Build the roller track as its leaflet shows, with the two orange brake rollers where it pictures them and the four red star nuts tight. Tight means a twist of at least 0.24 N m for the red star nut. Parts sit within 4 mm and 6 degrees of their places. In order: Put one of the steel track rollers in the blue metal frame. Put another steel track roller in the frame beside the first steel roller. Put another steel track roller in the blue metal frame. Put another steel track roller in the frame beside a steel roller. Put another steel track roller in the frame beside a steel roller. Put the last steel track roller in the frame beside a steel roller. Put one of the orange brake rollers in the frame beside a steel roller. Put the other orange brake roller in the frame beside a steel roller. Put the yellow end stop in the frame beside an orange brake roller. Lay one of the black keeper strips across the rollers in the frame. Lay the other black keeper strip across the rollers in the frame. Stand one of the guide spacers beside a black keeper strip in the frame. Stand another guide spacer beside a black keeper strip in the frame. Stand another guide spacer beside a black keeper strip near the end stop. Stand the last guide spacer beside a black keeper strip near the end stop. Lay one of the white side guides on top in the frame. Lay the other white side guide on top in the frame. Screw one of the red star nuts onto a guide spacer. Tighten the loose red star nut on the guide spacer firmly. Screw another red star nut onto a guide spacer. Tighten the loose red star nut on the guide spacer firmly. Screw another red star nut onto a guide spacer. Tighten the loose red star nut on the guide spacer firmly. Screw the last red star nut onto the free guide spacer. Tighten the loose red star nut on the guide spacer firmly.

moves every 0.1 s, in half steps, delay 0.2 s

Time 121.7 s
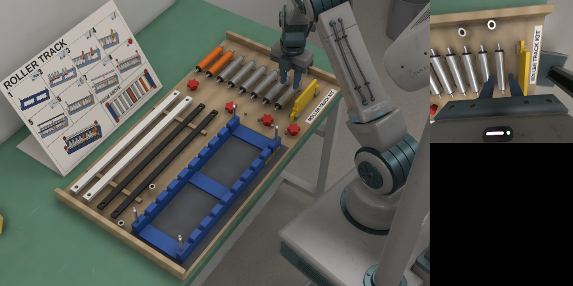C549 R543799565500600500581500441031e546678503

hold
hold
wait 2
R497524500
R497550500
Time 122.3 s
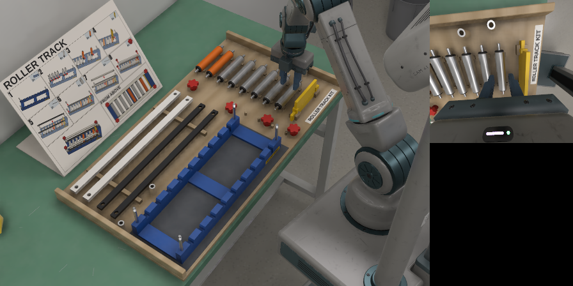C549 R543800565500600501581501441031e547678503

R499562498
R499550498
R500528500
R500512500
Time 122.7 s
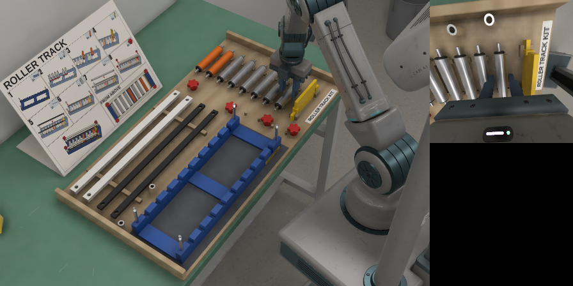C549 R543809565500600501581501441031e545682507

hold
R500500500500500500469
hold
hold
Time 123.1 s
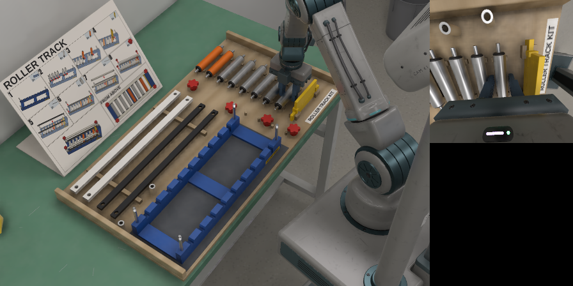C549 R543811565500600501581501441028e545684509

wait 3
R496466495500504500500
R491434485500510500500
R477410464502524499500
R463414443500538500500
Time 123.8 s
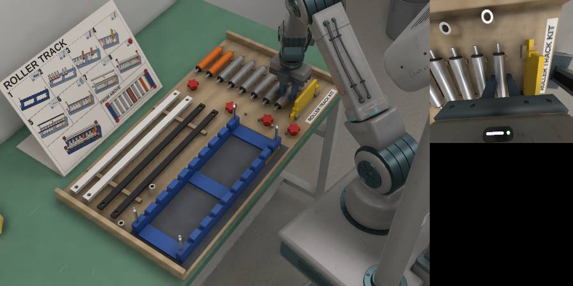C549 R543811565500600501581501441024e545683508

R448428426500552500500
R443444413500560500500
R438458407499566498500
R435466403497568500500
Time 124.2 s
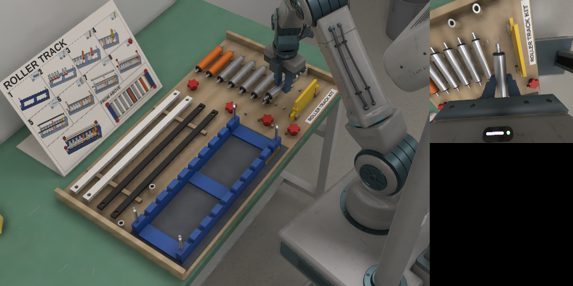C549 R536793555500600501564501423024e543672492

R435474403498568501500e480482412
R435480403500568500500e484486414
R434486402500568500500e486490417
R435492403500570500500
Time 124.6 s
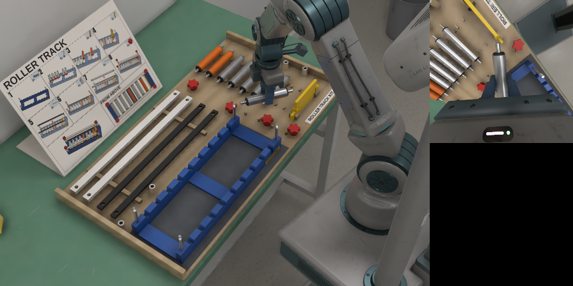C549 R525787538500600501529501404024e540667474

R435500403500570500500
R436512405500568500500
R443538413500562500500
R451558427498552501500
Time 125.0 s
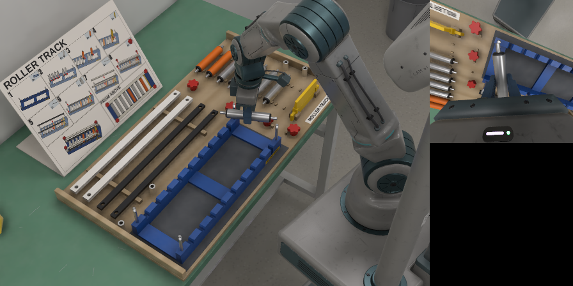C549 R510784516500600501475501403024e537666457

R469566453498534501500
R486556478500516500500
R499534496
R500512500
